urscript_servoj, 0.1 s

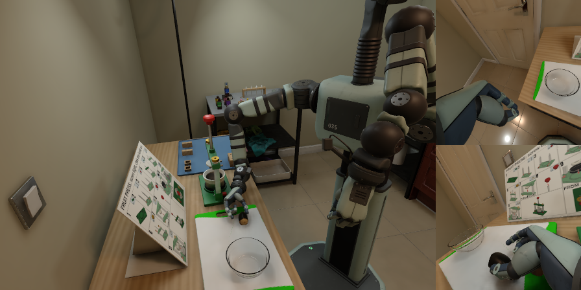R joints 79 41 22 95 -64 16 -21, 492 -145 881, 24 92 -30, 97 -26 -1, 30, tips 13 10 105, 13 68 105, 5 37 62, -8 34 55. L joints 155 -12 -20 113 -28 -22 45, 492 196 1110, -16 -44 -89, -80 -47 38, 0, tips 12 -31 104, 16 -40 105, 6 -37 58, -8 -35 51. Torso joints 794. Base. Camera 931 418 1529, -49 -75 -45, -81 58 -7
servoj([1.3719, 0.7104, 0.3760, 1.6579, -1.1234, 0.2746, -0.3641]) # right
rq_move(160) # right
set_thumb([0.013, 0.010, 0.105]) # right
set_index([0.013, 0.068, 0.105]) # right
set_middle([0.005, 0.037, 0.062]) # right
set_ring([-0.008, 0.034, 0.055]) # right
servoj([2.7029, -0.2114, -0.3475, 1.9727, -0.4945, -0.3862, 0.7925]) # left
rq_move(255) # left
set_thumb([0.012, -0.031, 0.104]) # left
set_index([0.016, -0.040, 0.105]) # left
set_middle([0.006, -0.037, 0.058]) # left
set_ring([-0.008, -0.035, 0.051]) # left
set_torso([0.794])
set_base([0.000, 0.000, 0.0000])

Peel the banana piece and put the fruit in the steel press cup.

servoj([1.6003, 0.7321, 0.2716, 1.8427, -0.9239, 0.3727, -0.4238]) # right
set_ring([-0.008, 0.034, 0.056]) # right
set_thumb([0.012, -0.035, 0.103]) # left
set_index([0.016, -0.041, 0.105]) # left
set_base([0.000, 0.000, -0.0002])
